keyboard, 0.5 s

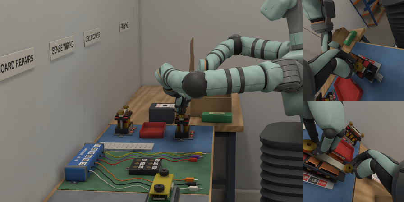R 127 486 2109, 1 100 0, -92 1 39, 0, tips 6 39 101, 19 52 104, 5 47 104. L 106 484 2002, -1 100 0, -47 0 -88, 0, tips 6 -35 101, 19 -53 105, 4 -42 101. Base. Camera 588, 0 21 98, 100 2 0

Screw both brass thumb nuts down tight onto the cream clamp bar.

R> w2 thumb 0 1 0 index 0 0 1 middle 0 0 -1 L> a3 r1 w2 index 1 -1 0
